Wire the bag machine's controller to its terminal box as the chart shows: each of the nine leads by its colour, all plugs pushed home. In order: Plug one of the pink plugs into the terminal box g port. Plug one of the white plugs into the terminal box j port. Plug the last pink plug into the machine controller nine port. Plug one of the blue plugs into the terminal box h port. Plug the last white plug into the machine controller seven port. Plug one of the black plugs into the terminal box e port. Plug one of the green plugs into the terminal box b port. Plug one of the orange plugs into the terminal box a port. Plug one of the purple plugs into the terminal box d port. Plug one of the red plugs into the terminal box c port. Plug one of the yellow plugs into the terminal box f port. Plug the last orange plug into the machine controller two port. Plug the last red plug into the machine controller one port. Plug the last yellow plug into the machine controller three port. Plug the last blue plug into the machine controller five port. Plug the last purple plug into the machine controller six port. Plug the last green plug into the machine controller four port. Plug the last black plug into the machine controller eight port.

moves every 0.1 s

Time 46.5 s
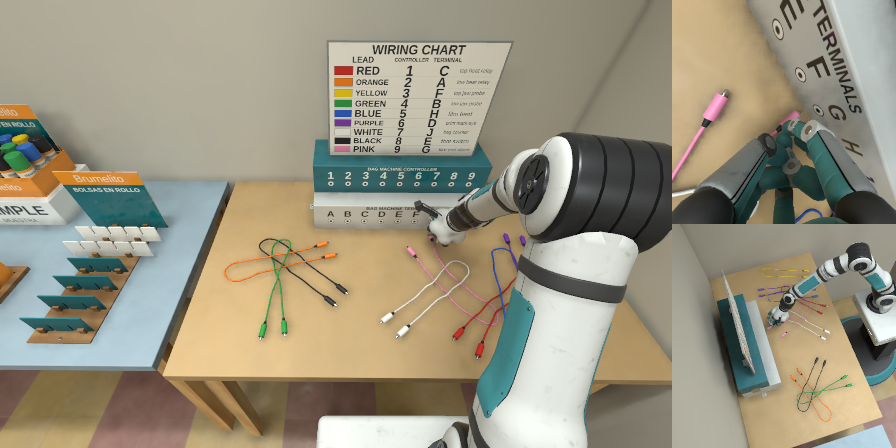C545 R573671406494587548600502509018t500523607i510497647m513517647r504495627l522509582e558547303 E500545

R506491492498518503500t500505492
R507490492499519503500t500505492
R506492493499517503500t500505492
R504494495498513503500
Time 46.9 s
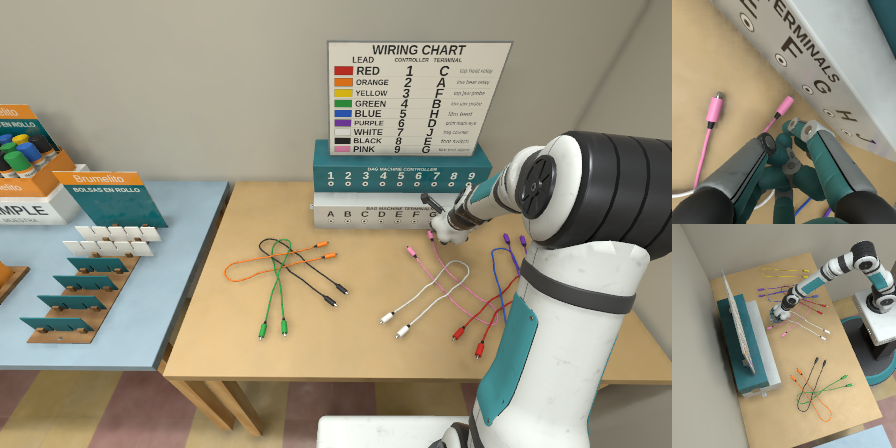C545 R576667403503588547598507482018t500523609i510497647m513517647r504495627l522509582e556544300 E500545

R503496497
R502498499500502500500r506492489
hold
hold
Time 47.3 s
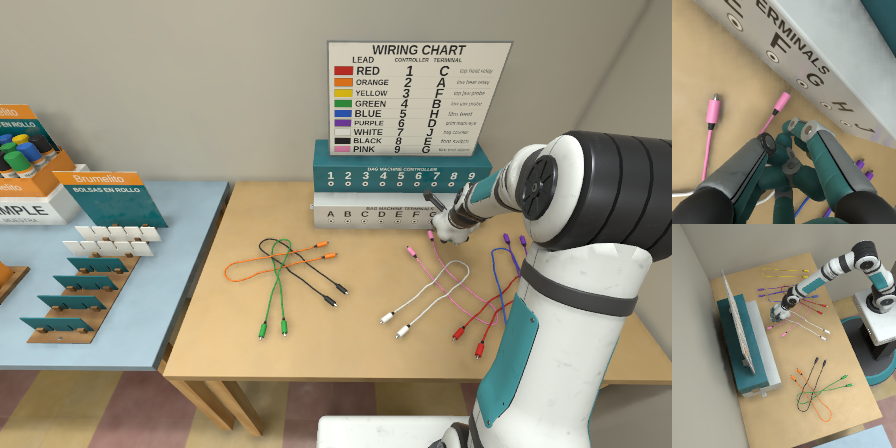C545 R577667403504589546597507476018t500523608i510497647m513517647r504495627l522509582e556544299 E500545

Rm504505499
Rr506492489
Rm504505499
Rm505507501
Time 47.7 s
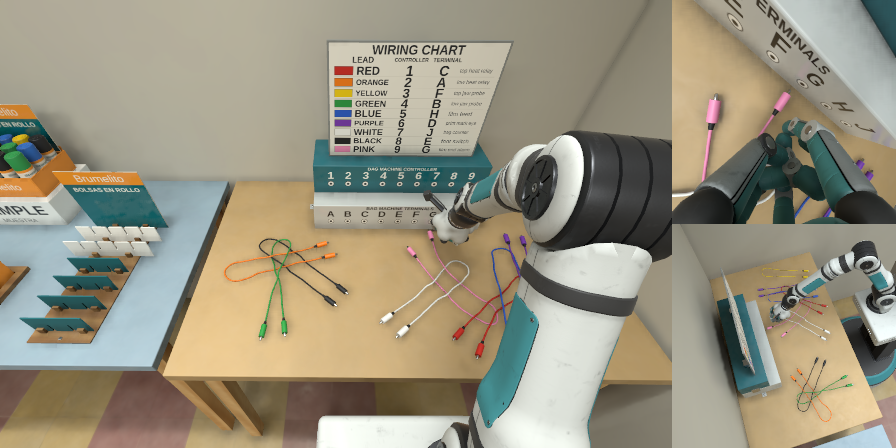C545 R577667403504589546597507476022t500523609i510497647m516522645r504495627l522509582e556544299 E500545

Rm506508501
hold
hold
hold
Rr506493489
